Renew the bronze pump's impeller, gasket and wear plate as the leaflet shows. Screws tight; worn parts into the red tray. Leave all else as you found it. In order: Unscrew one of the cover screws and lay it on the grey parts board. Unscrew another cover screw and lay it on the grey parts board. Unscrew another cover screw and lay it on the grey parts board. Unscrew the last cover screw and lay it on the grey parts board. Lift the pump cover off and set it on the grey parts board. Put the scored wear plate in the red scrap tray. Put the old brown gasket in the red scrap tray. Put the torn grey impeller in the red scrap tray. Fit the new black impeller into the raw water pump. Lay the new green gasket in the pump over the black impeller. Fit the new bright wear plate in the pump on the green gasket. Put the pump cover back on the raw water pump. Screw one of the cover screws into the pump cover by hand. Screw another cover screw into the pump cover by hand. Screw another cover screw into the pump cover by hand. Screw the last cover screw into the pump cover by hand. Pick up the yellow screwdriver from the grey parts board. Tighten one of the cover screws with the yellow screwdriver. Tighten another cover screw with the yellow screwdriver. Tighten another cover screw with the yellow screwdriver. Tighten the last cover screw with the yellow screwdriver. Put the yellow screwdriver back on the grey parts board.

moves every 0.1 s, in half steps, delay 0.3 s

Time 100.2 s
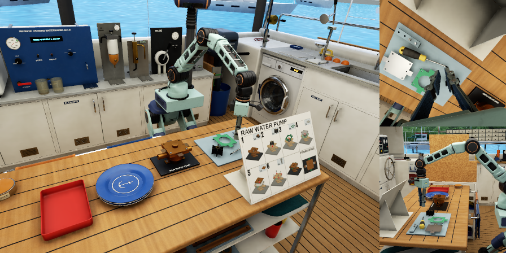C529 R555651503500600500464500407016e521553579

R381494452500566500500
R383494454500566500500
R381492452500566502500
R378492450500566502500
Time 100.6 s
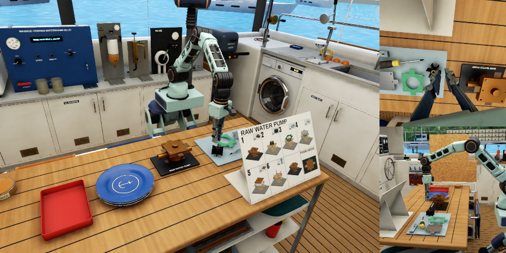C529 R529650492500600500424500435016e513553574

R383494452500564500500
R391496457500560500500
R403498462500554500500e485540461
R426510471500540502500e508546465
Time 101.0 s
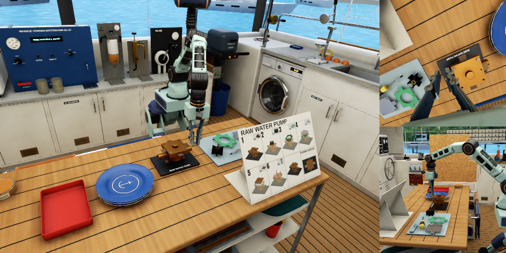C529 R503648482500600500402500480016e507558566

R457526481498524502500e516538475
R481526491498512502500e513522487
Re506508496
hold
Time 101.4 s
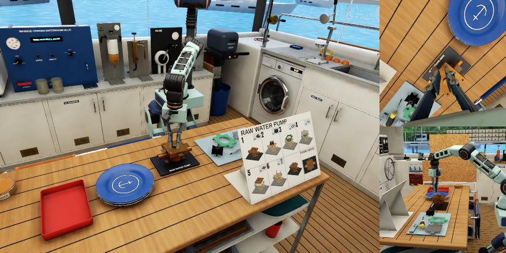C529 R485649474500600501401500515016e506567558

R500500500
R500500500500500500500
R500504500
R500510500
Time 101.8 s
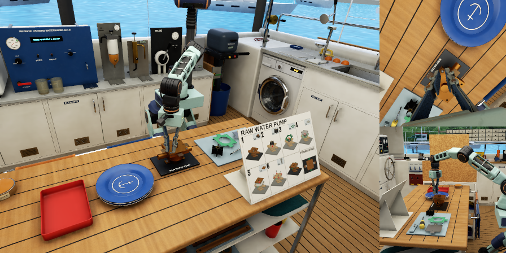C529 R483651474500600500402500518016e506568558

R500514500
R500514500
R500510500
hold
hold
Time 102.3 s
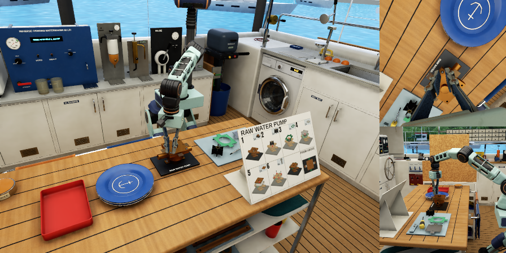C529 R483653474500600500402500518016e506569557

R502504500500500500492
R502504500500500500492
R500504500500500500486
hold
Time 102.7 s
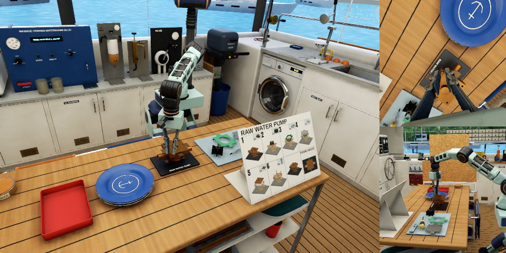C529 R483654474500600500402500518013e506569557

hold
hold
R500502500500486500500
R500502498500442500500
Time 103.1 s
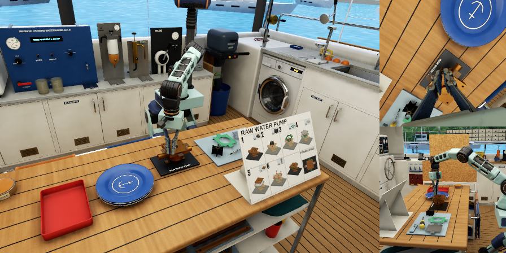C529 R484654474500600500402500518008e507569557

R500502498500400500500
R500502500500384500500
R500502500500380500500
R500502500500380500500
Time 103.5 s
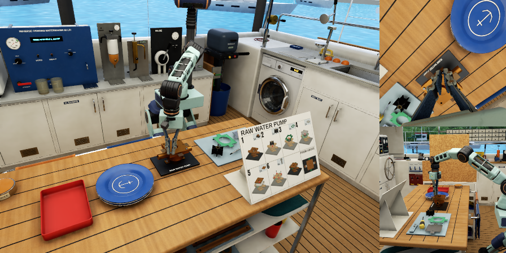C529 R483654474499600500402499479008e504568557

R500502500500382500500
R500502500500382500500
R500502500502380500500
R502502500502382500500
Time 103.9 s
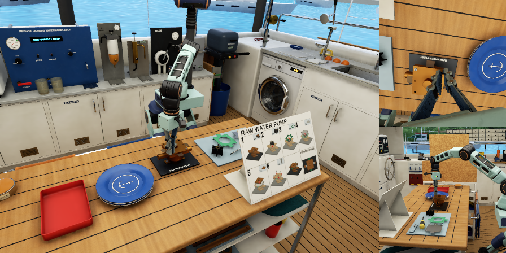C529 R483654474499600500455499411008e499565558

R502502500502380500500
R500502502500380498500
R500502502500382498500
R500502502502382500500
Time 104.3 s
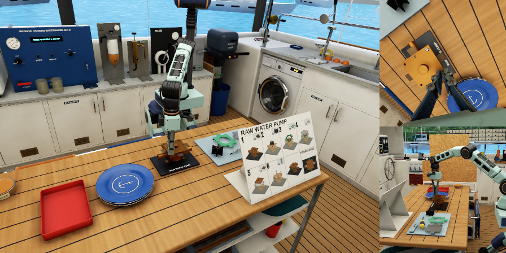C529 R483654473499600500541500409008e494564558

R500502502502380502500
R500502502502380500500
R500502502500382500500
R498502502500384500500
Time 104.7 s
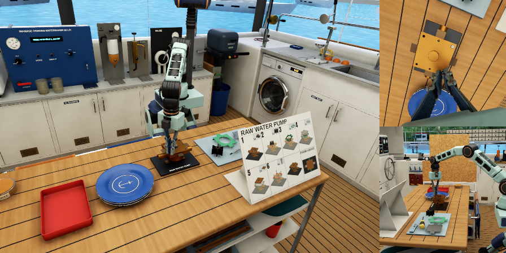C529 R484654473499600500597501475008e489563559

R498502502500380500500
R498502502502382502500
R498502502502382502500
R498502502500382500500
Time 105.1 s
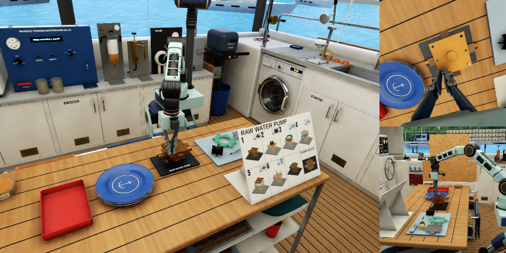C529 R484654473500600499580500559008e483562559

R496502502500382500500
R496502500500382500500
R496502500500382502500
R496502500500380502500
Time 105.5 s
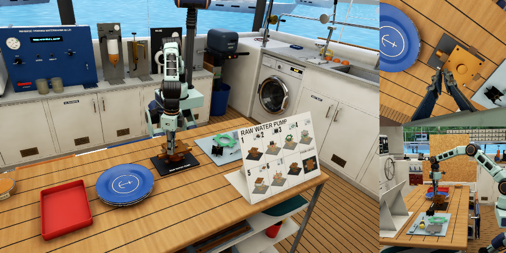C529 R484654474500600500505500600008e478563559

R496502500500382502500
R496502500500380500500
R496502498500392500500
R496502498500422500500
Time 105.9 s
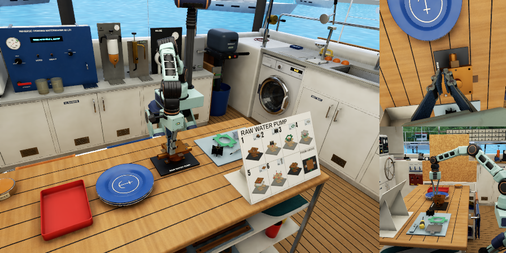C529 R484654474499600500425500566008e473564559

R498502498500450500500
R498502498500462500500
R498502498500462500500
R498504500500464500500e474510498
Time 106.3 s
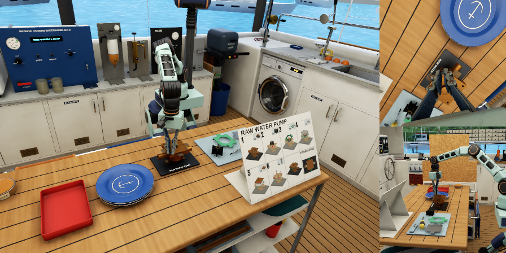C529 R484654474500600500401500512008e469566558

R498504500500466500500e447528493
R498502498500478500500e452530495
hold
hold
